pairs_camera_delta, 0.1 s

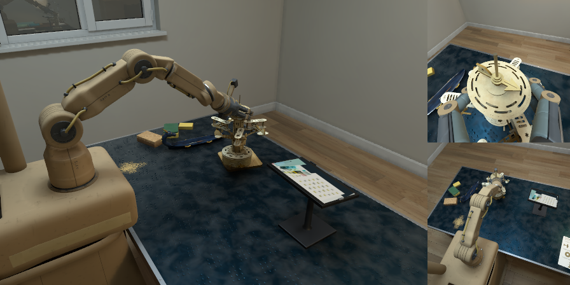R 88 -99 1135, 49 18 86, 82 25 -52, 61, tips 0 -38 122, 10 38 123, -10 36 124. Camera 1399, -1 -89 -46

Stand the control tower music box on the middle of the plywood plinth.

position x=+7 y=-9 z=+24 rotation rx=+1.0 ry=-0.3 rz=-0.6 grip=-15 thumb thumb_x=+0 thumb_y=+4 thumb_z=+0 index index_x=+0 index_y=-3 index_z=+0 middle middle_x=+0 middle_y=-4 middle_z=+0
